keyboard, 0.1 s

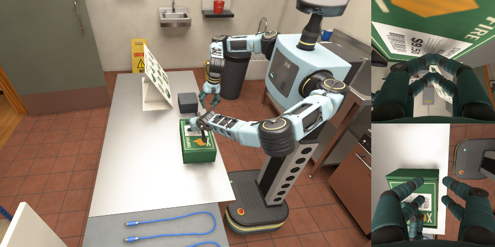R 132 665 907, -9 100 -2, 99 10 9, 29, tips 18 -22 131, 19 22 131, -19 23 131, -19 -23 131. L 53 722 805, -25 71 66, -94 0 -35, 0, tips 18 4 130, 19 -6 130, -19 -4 130, -19 5 130. Base. Camera 834, 2 66 75, 100 -2 0

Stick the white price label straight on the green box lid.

R> w2 L> d1 f4 w1
